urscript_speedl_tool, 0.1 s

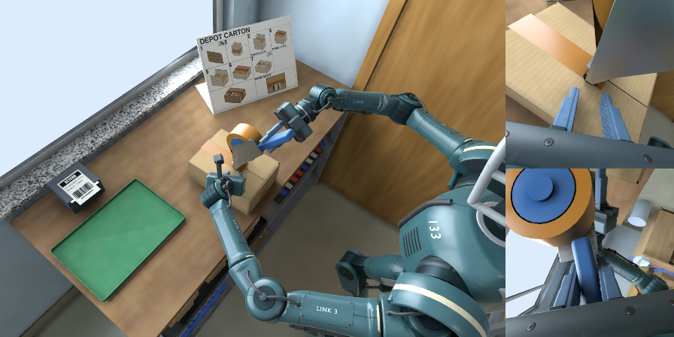R 106 741 593, -72 42 -56, 68 57 -46, 22. L 17 916 598, 24 63 73, 97 -12 -21, 30. Base. Camera 1038, 7 82 57, 100 -9 0

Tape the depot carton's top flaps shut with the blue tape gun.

speedl(in_tool([-0.047, 0.123, -0.026, 0.13, -0.03, -0.25]), a=5) # right
rq_move(254) # right
speedl(in_tool([0.000, 0.000, 0.000, 0.00, 0.00, 0.00]), a=5) # left
rq_move(186) # left
set_base([0.000, 0.000, 0.00])
